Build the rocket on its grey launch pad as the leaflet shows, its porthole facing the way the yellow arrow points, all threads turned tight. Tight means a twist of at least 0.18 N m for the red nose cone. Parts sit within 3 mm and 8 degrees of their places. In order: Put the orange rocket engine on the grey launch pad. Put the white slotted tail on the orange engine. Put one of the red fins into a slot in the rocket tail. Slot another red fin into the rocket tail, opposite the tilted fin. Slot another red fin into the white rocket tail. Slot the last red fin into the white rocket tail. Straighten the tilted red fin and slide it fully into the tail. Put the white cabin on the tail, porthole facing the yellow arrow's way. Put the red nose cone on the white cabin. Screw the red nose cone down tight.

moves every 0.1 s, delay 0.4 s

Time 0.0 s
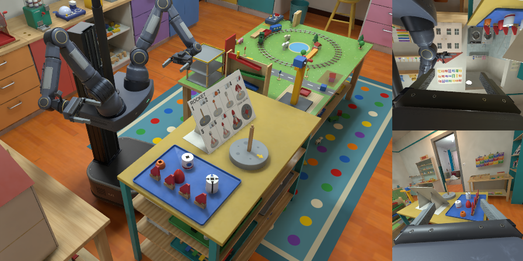C541 R384760578598508480479510403110e334701645 L465767689447507416584491446110e452706768

hold
R500498500 L500498500
R500493500e500493500 L500492500e500493500
R499486501e499485499 L499485500e501485500
R499479501e500479500 L499480501e500480500
R500475500e502478503 L500476501e498478500
R500474500e502479503 L500474500e496478500
R499477500e501480502 L499477500e498479500
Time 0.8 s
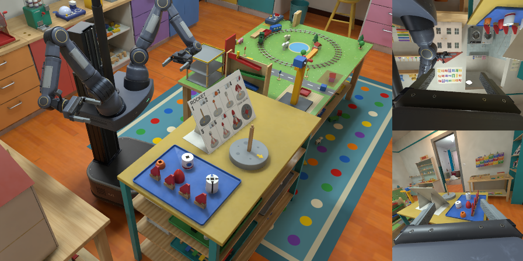C541 R384757578598508480479510403110e334699645 L465764689447507416584491446110e452704767

R500480501e500480500 L500480500e500480500
R500480501e500480499 L500480500e501480500
R500481500e499480499 L500481500e501481500
R500480500e500480500 L499480501e500480500
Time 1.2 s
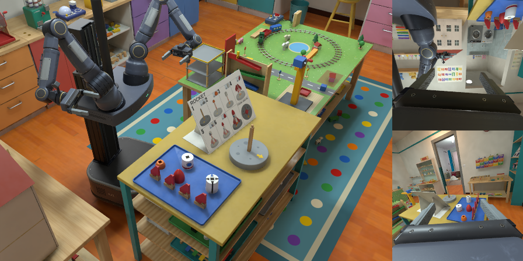C541 R384747578598508480479510403110e335690646 L465754689447507416584491446110e451695768

R500478500e500479500 L499479501e500479500
R499479501e500479500 L500479500e501479500
R499480500e499480499 L500480500e501480500
R500482500e498480498 L500482500e502481500
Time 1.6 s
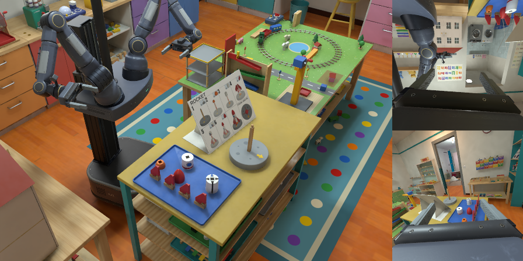C541 R384738578598508480479510403110e335681646 L465745689447507416584491446110e451686768

R500487500e497482495 L499487500e505484500
hold
hold
hold
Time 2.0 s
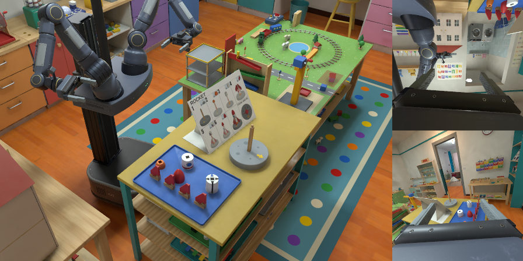C541 R384729578598508480479510403110e335672646 L465736689447507416584491446110e451677768

R499498500 L500498501
hold
hold
B501500497
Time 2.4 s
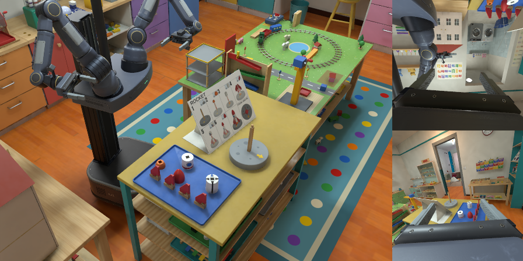C541 R385727578598508480479510403110e334667645 L465734689447507416584491446110e452672768

B502500490
B503500482
B505499474
B506499466
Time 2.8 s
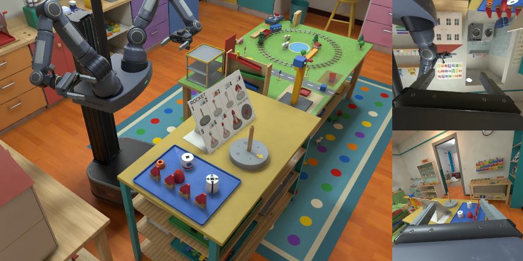C541 R384726578598508480479510403110e334667645 L465734689447507416584491446110e452672768

R500500500 B507499458
B509499451
B510499445
B511499438
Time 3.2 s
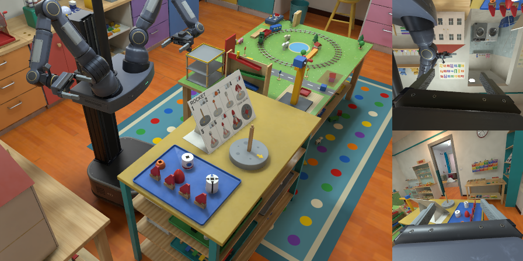C541 R378726577596507473473510404110e333667647 L466734683441507419580491441110e457672763

B512499434
B513499431
B514498427
B514498422
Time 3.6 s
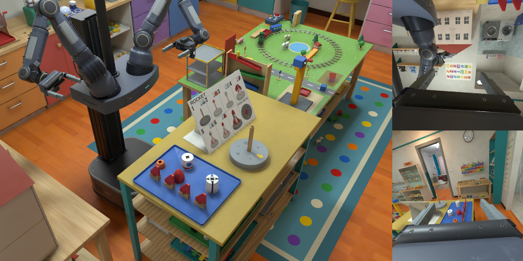C541 R363726577591508458458510410110e329667653 L466734667429507430570491429110e469672749

B515498419
B515498419
B515498420
B514498420
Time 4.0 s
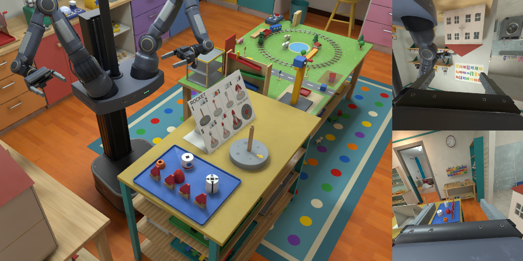C541 R342726581579508440439510421110e326667662 L462734646416507447553491415110e482672726

B514498419
B514498421
B514498425
B513498429
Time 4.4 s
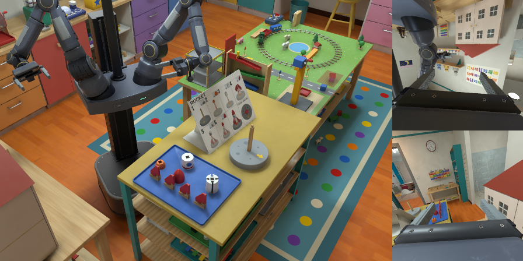C541 R320726590562508422422510439110e324667672 L453734624405507469530491405110e492672697

B512498433
B511499439
B510499445
B509499450
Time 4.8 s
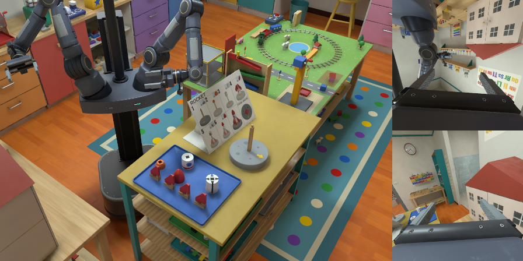C541 R301726604542508410409510459110e325667683 L438734605401507493507491401110e494672666

B508499458
B507500465
B505500473
B503500481
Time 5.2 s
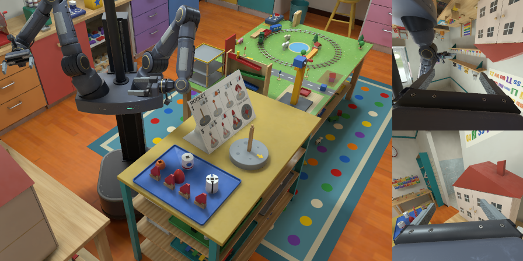C541 R290726617525508403403510476110e327667692 L425734594401507511488491401110e490672643

B502499489
hold
hold
hold
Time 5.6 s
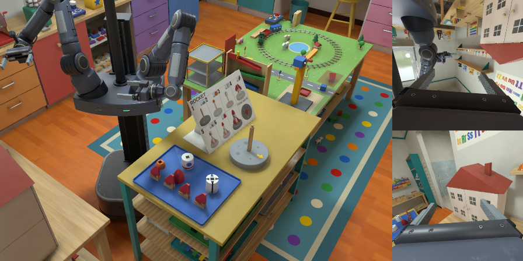C541 R285726625515508401402510486110e330667696 L416734589402507521479491403110e486672629

L501508497497499496500
L502519492494497492491
L503533486491495486500
L505545480488494481482
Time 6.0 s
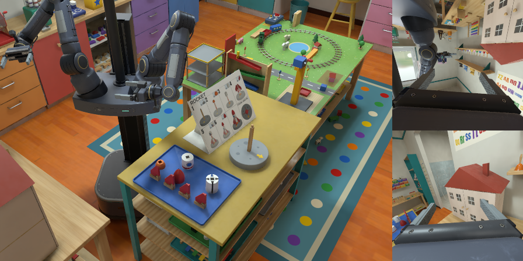C541 R284726627514508401401510487110e330667697 L415734588403507522478491403110e485672627

L509553478486493477500
L512557478485491474472
L516556480486491472500
L520553483488492471490
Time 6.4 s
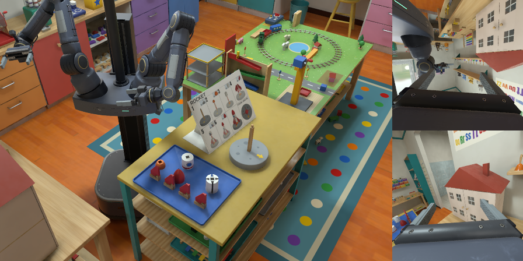C541 R284726627514508401401510487110e330667697 L416745583404525515481484403110e484673626

L523551486489494469500
L524546489491496468493
L525541491493497468500
L525536493494498469494
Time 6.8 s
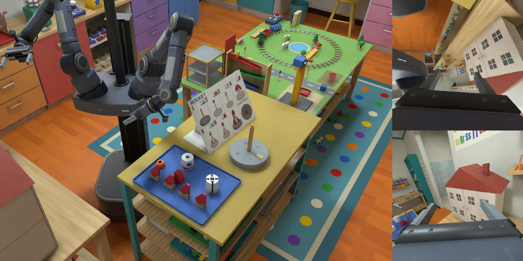C541 R284726627514508401401510487110e330667697 L422769574421560495483471406076e483673624

L523528495495500471500
L521522497496502473500
L520518498496504473500
L520516499496505472500
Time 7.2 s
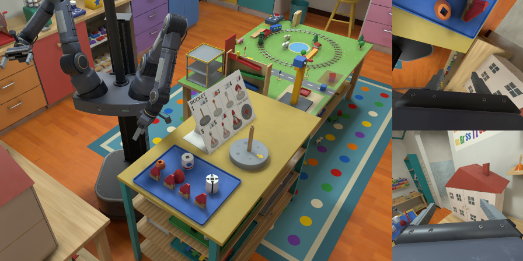C541 R284726627514508401401510487110e330667697 L433790569457589482473469409062e477672619

L520514498495506472500
L520511498494507471500
L520510498493508471500
L519512498493508472500
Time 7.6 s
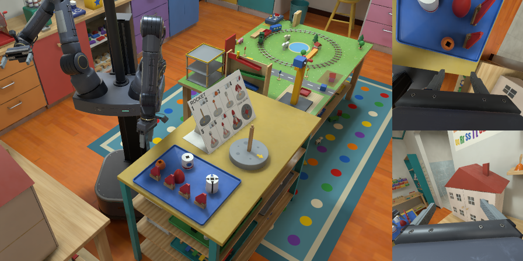C541 R284726626514508401401510487110e330667697 L442799568495597477458477412062e453669611

L517516498492507475500
L514522499493505481500
L510524500495503488500
L505521500497502494500
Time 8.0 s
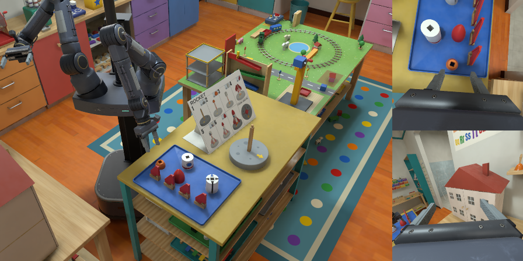C541 R283727626514508401401511487110e330667697 L450805567531589467441490420062e411679608

L502514500499501497500
L501507501
hold
L501500501
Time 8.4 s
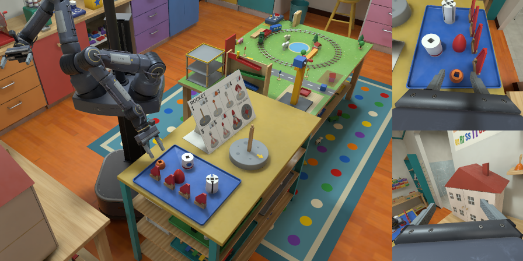C541 R283727626514508401401511487110e330667697 L454814566549575456434499425062e381707609

hold
hold
hold
hold
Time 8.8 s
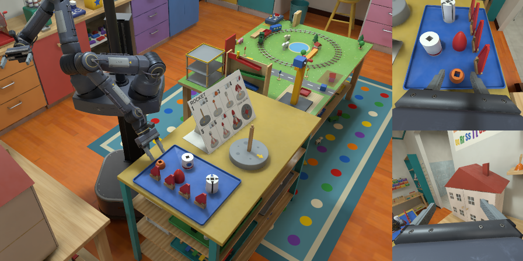C541 R283727626514508401401511487110e330667697 L454817566550574456434500425062e378713609

L502508499
L504517497
L506523495
L507525495
L505521497
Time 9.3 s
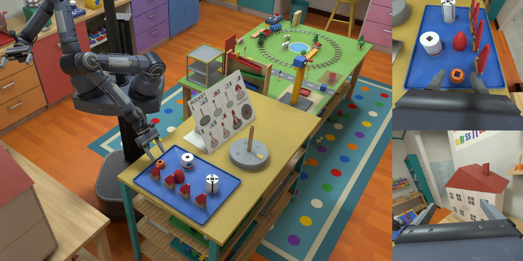C541 R283727627514508401401511487110e330667697 L455817566550574456434500425062e378713609

L503515498
L502507499
hold
hold
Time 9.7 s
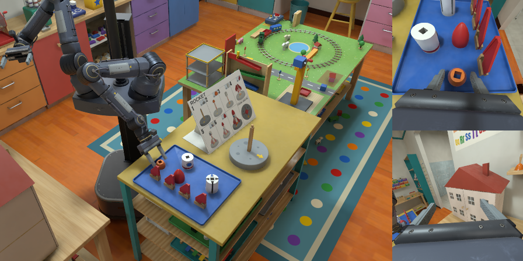C541 R283727626514508401401511487110e330667697 L457827564551574456434500425062e379723604

L501500501500500501460
L501500501500500501460
L501499500500500500460
hold
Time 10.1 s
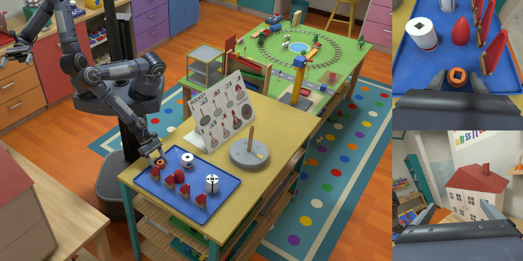C541 R283727626514508401401511487110e330667697 L457830563550574456434500425062e379727602

L501500501500500500460
L501500501500500500460
L501500501500500500490
L501500500500500500490
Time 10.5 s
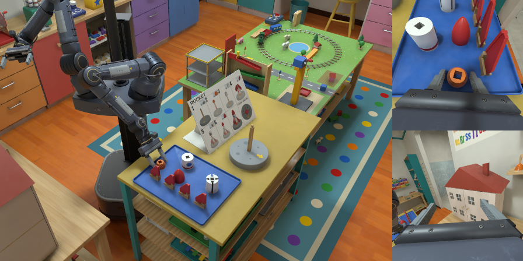C541 R283727626514508401401511487110e330667697 L457830563550574456434500425052e379726602

L501500500500500500490
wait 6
L501491501
L503479501
L510465500500499500500
L519456499500498500500
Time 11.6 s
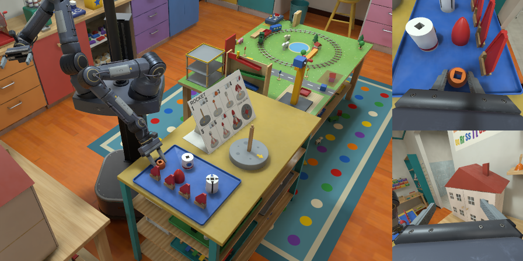C541 R283727626514508401401511487110e330667697 L457830563550574456434500425048e379727602

L533456499500498500500
L546461499500497500500e543459484
L553463498500497500500e550461485
L554464498500497500500
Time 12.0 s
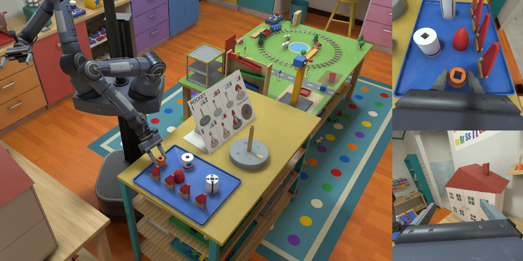C541 R283727626514508401401511487110e330667697 L459821563550574456434500425048e382717602

L555465500499496500500
L555467501499496499500
L556469503500496499500
L558470506500496500500
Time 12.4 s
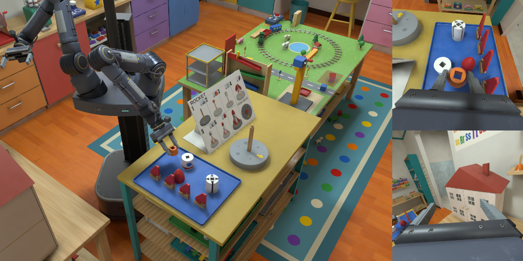C541 R284727626514507401401511487110e330667697 L477803562552575458437500422048e400697597

L559474509500496500500
L559478511500496499500
L558481514500497499500
L559483517499496500500
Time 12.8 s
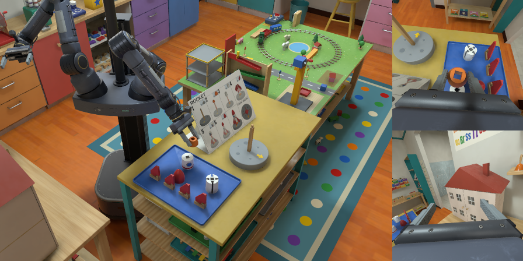C541 R284727626514507401401510487110e330667697 L501788563554575461441500419048e426681598

L560486520499496500500
L558490521500496500500
L553493520500496500500
L547494520500497500500
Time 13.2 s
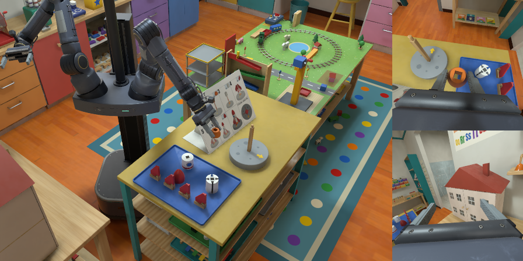C541 R284726626514508401401510487110e330667697 L527779567556575464446501416048e451672606

L541496519500497500500
L536499517
L526505512500498500500
L514510507
